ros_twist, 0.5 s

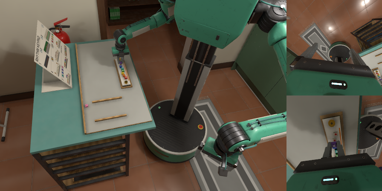R 125 -502 72, 1 -1 -100, -70 71 -1, 18. L 629 246 303, 0 0 -100, 0 -100 0, 110. Base. Camera 1039 115 1063, -57 -26 -78, -48 87 6

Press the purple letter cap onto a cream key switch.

right_twist: {linear: {x: -0.006, y: 0.001, z: -0.009}, angular: {x: 0.00, y: 0.00, z: 0.00}}
right_gripper: {position: 0.015}
left_twist: {linear: {x: 0.001, y: -0.001, z: 0.000}, angular: {x: 0.00, y: 0.00, z: 0.00}}
left_gripper: {position: 0.110}
cmd_vel: {linear: {x: 0.000, y: 0.000}, angular: {z: 0.000}}
